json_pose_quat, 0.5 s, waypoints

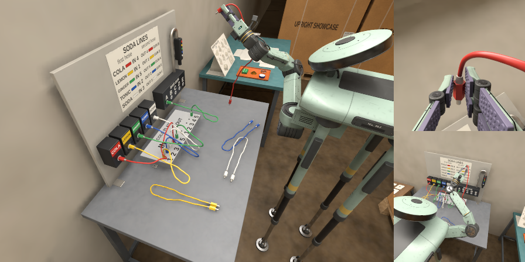R 662 -50 685, 81 -14 57, 19 -86 -48, 16. Base. Camera 170 938 915, 41 -62 -66, -84 -55 -1
{"arm": {"position": [0.662, -0.050, 0.685], "rotation": [0.201, -0.427, 0.179, -0.863], "gripper": 0.016}, "base": [0.000, 0.000, 0.000]}

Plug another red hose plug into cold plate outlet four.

{"arm": {"position": [0.662, -0.050, 0.686], "rotation": [0.200, -0.428, 0.179, -0.863], "gripper": 0.000}}
